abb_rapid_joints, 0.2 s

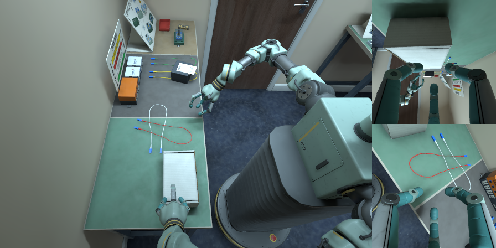R joints 21 80 -30 126 80 -60 119, 464 -359 961, 58 25 -78, 50 -86 9, 52, tips 0 -34 146, 29 17 147, -29 17 147. L joints 63 32 -51 78 127 -91 -89, 587 89 996, 3 -74 -67, 87 35 -34, 52, tips 0 34 147, 29 -17 147, -30 -17 147. Torso joints 400. Base. Camera 577 277 1774, -5 -55 -83, -100 3 4
T_ROB_R: MoveAbsJ [20.8,79.8,-29.5,125.5,80.3,-60.4,119.2], vmax, fine, tool0;
T_ROB_R: g_MoveTo 51.8;
T_ROB_R: Set_thumb [0.0,-34.1,146.4];
T_ROB_R: Set_index [29.3,17.3,146.7];
T_ROB_R: Set_middle [-29.0,17.0,146.6];
T_ROB_L: MoveAbsJ [62.8,32.3,-51.2,77.6,126.8,-91.3,-88.8], vmax, fine, tool0;
T_ROB_L: g_MoveTo 52.0;
T_ROB_L: Set_thumb [0.0,33.9,146.7];
T_ROB_L: Set_index [29.4,-16.9,146.8];
T_ROB_L: Set_middle [-29.6,-17.0,146.9];
Set_torso [400.4];
Set_base [0.0,0.0,0.0];

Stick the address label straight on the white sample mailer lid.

T_ROB_R: MoveAbsJ [8.5,93.9,-32.4,124.9,54.3,-35.9,130.2], vmax, fine, tool0;
T_ROB_R: g_MoveTo 52.2;
T_ROB_R: Set_index [28.8,17.2,146.8];
T_ROB_R: Set_middle [-29.2,17.2,146.7];
T_ROB_L: MoveAbsJ [62.8,32.3,-51.2,77.4,126.7,-91.2,-88.6], vmax, fine, tool0;
T_ROB_L: g_MoveTo 51.9;
T_ROB_L: Set_thumb [0.0,33.9,147.0];
T_ROB_L: Set_index [29.1,-17.4,146.8];
T_ROB_L: Set_middle [-29.1,-16.8,146.9];
